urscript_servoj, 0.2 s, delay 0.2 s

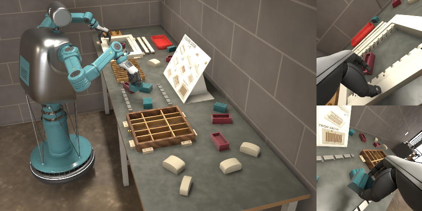R joints 116 113 -81 132 56 -107 92, 326 -577 121, 10 -6 -99, 13 -99 8, 24, tips 15 20 124, 16 74 125, 6 44 63. L joints 112 61 -93 110 72 -60 37, 586 256 75, 3 0 -100, -96 29 -3, 31, tips 15 -15 125, 15 -79 125, 6 -43 74. Torso joints 176. Base. Camera -550 -1994 978, 50 69 -52, 80 -60 -2
servoj([2.0203, 1.9725, -1.4174, 2.3110, 0.9791, -1.8656, 1.5972]) # right
rq_move(190) # right
set_thumb([0.015, 0.020, 0.124]) # right
set_index([0.016, 0.074, 0.125]) # right
set_middle([0.006, 0.044, 0.063]) # right
servoj([1.9575, 1.0656, -1.6176, 1.9122, 1.2622, -1.0557, 0.6476]) # left
rq_move(171) # left
set_thumb([0.015, -0.015, 0.125]) # left
set_index([0.015, -0.079, 0.125]) # left
set_middle([0.006, -0.043, 0.074]) # left
set_torso([0.176])
set_base([0.000, 0.000, 0.0000])

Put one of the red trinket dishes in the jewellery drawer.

servoj([1.8955, 2.1185, -1.3653, 2.0719, 0.8970, -1.7514, 1.5530]) # right
rq_move(231) # right
set_thumb([0.016, 0.030, 0.122]) # right
set_index([0.017, 0.063, 0.123]) # right
servoj([1.9698, 0.7694, -1.6674, 1.6451, 1.0663, -1.2945, 1.1978]) # left
set_index([0.016, -0.078, 0.125]) # left
set_middle([0.006, -0.044, 0.074]) # left
set_torso([0.177])
set_base([0.000, 0.000, 0.0001])
